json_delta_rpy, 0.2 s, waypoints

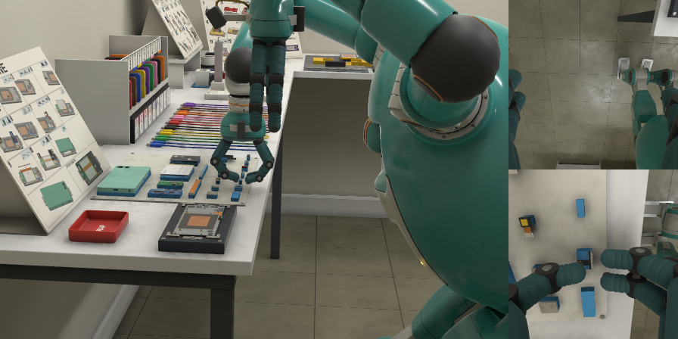R 406 -154 782, -1 -1 -100, -100 -1 1, 12, tips 0 -15 129, 12 14 130, -12 13 130. L 321 382 1038, 0 0 -100, 0 -100 0, 126, tips 0 75 145, 12 -74 147, -12 -74 147. Base. Camera 250 1468 1251, 8 -96 -26, -100 -9 2

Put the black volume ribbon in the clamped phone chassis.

{"right": {"position": {"x": 0.0, "y": 0.0, "z": -4.0}, "grip": 0.10, "thumb": {"thumb_x": 0.0, "thumb_y": -0.1, "thumb_z": 0.3}, "index": {"index_x": 0.0, "index_y": 0.1, "index_z": -0.1}, "middle": {"middle_x": 0.0, "middle_y": 0.1, "middle_z": -0.1}}, "base": {"forward": -0.2, "left": 0.0, "turn_left": 0.0}}
